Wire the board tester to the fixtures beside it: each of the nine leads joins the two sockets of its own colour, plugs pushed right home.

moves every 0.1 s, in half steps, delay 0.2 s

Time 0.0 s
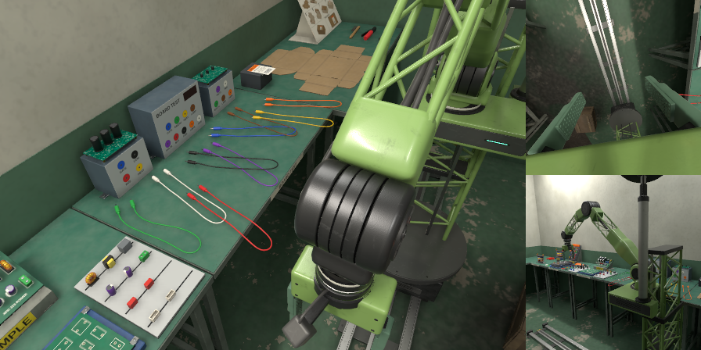C540 R517624308500600500413500549104e573506393

hold
R500498500
R500490500e500490500
R500482500e500480500
R500472500e500472500
R500466500e500466500
R500458500e500460500
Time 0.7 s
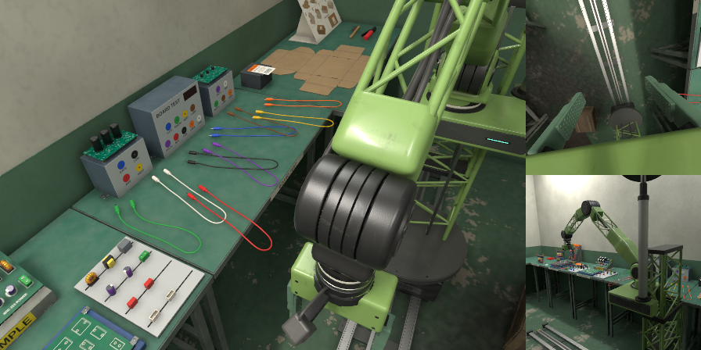C540 R517620308500600500413500549104e573502393

R500450500e502456502
R500450500e502456502
R500456500e502458500
R500460500e500460500
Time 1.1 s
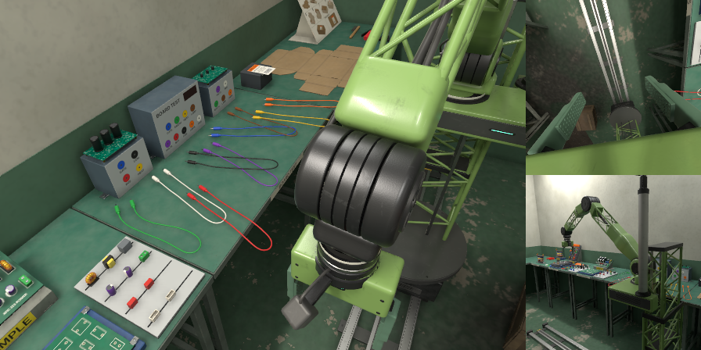C540 R517612308500600500413500549104e574493393

R500460500e500460500
R500458500e500460500
R500460500e500460500
R500464500e500462498
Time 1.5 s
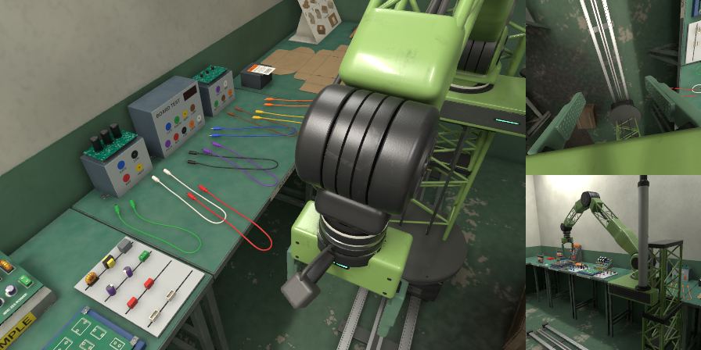C540 R517602308500600500413500549104e574484394

R500460500e500460500
R500460500e500460500
R500460500e500460500
R500464500e500462498
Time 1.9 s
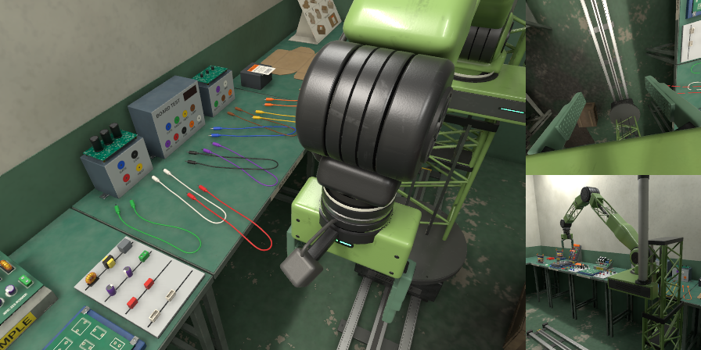C540 R517594308500600500413500549104e574475394

R500464500e500462498
R500460500e500460500
R500458500e500460500
R500460500e500460500
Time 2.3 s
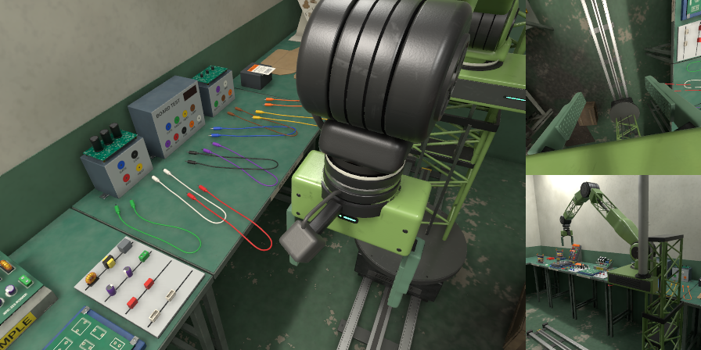C540 R517584308500600500413500549104e574467393

R500462500e500460500
R500460500e500460500
R500460500e500460500
R500460500e500460500
